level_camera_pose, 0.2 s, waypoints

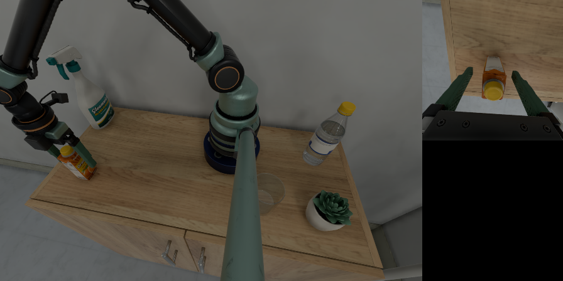R -370 435 296, 1 100 0, 98 -1 -18, 80. Camera 503, 0 76 65, 100 0 0
R407609324501600500598499482080

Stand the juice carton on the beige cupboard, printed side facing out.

R407606324501600500598499481080
